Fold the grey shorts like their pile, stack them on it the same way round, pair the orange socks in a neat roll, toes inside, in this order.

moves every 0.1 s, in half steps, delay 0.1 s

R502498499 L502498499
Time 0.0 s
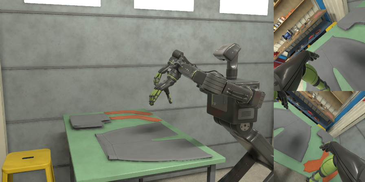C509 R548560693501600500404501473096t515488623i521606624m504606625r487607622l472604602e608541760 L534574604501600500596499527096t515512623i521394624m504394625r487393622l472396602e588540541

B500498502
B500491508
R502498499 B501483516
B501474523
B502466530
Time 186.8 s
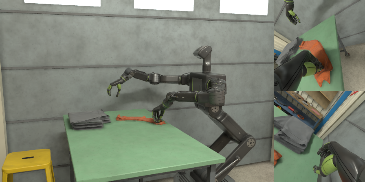C509 R455590755483598495405482473040t515519625i521574626m504574625r487575622l472576609e542564815 L540625688496600503575505433000t514449623i522450626m504452625r487453622l473451609e617569623

L497506499
hold
hold
hold
hold
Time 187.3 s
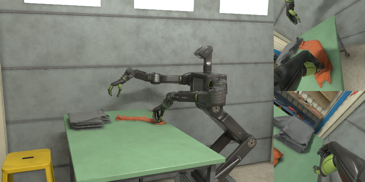C509 R456590755483598495405482473040t515519625i521574626m504574625r487575622l472576609e542564815 L540625688497600503575505434000t514449623i522450626m504452625r487453622l473451609e617569623

hold
L501498502500500500500
L504500502500498500500
L507502503
L510502505499494498500
L511502507499492498500
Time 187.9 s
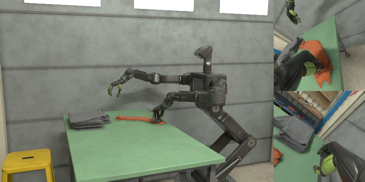C509 R456590755483598495405482473040t515519625i521574626m504574625r487575622l472576609e542564815 L540625689497600503576505435000t514449623i522450626m504452625r487453622l473451609e617569623

L512502509500492500500
L514504508500490500500
L514504508500490500500
L515504509499490498500
L515504509499488498500
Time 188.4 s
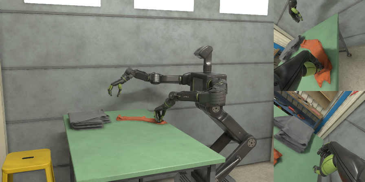C509 R456590755483598495405482473040t515519625i521574626m504574625r487575622l472576609e542564815 L543625691496600503582505442000t514449623i522450626m504452625r487453622l473451609e619569622

L515504509500488500500
L518504510500488500500
L518504510499488498500
L517504508499488498500
L518504510501488497500
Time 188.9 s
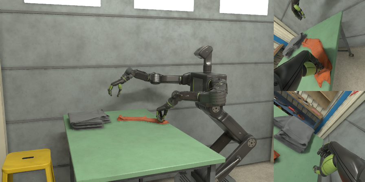C509 R456590755483598495405482473040t515519625i521574626m504574625r487575622l472576609e542564815 L546625693495600502588505452000t514449623i522450626m504452625r487453622l473451609e619570622

L518504510502486499500
L515504509500486500500
L515504509499488498500
L515504509499490498500
L515504509499490498500
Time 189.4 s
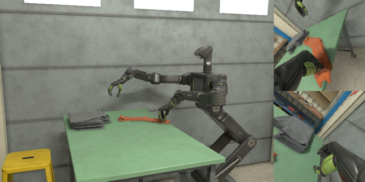C509 R456590755483598495405482473040t515519625i521574626m504574625r487575622l472576609e542564815 L550625695495600502592505462000t514449623i522450626m504452625r487453622l473451609e619571622

L514504508499490498500
L514504508500490500500
L514504508502490499500
L513504506501492497500
L510504505499494498500
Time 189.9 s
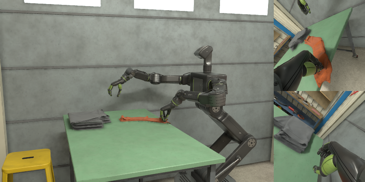C509 R456590755483598495405482473040t515519625i521574626m504574625r487575622l472576609e542564815 L552625697495600502595505471000t514449623i522450626m504452625r487453622l473451609e618572623

hold
hold
hold
L504496502i497521490
L504490502t505474486i497519491m501508496r500499500l500499500
L504486502t503492496i499505498m500500499r500495500l499495500
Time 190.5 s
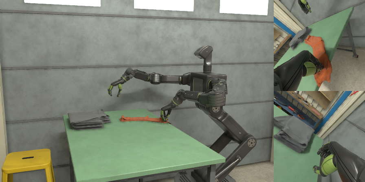C509 R456590755483598495405482473040t515519625i521574626m504574625r487575622l472576609e542564815 L553625697496600501596504472000t514449623i522449626m504452625r487453622l473451609e618572623

L503486501t502506500i499500499m500496500r500494500l500494500
L502488499501502502500t501513501i499496499m500492501r500492500l500492500
L503490501502504503500m500493501r500495500
L506492499502504503500t501515502i500493499m500489501r500492500l500494500
L510494496500504504500t500508501i500495500m500494500r500495500l500495500
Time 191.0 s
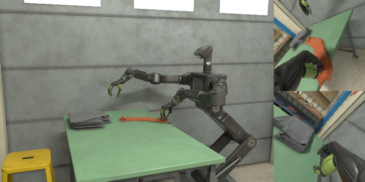C509 R456590755483598495405482473040t515519625i521574626m504574625r487575622l472576609e542564815 L553622697494600502595506470001t515461624i521444625m504444625r487444622l473442609e620571622

L514494496501504506500t500508500i500493500m500493500r500493500l500493500
L517494494501504506500t500506500i499494500m500495500r500495500l500494500
L516496492501504506500t500506500i499494500m500495500r500494500l500494500
L516496495503504505500t500505500i500495500m500495500r500495500l500495500
L516498495503504505500t500505500i500496500m500495500r500495500l500495500
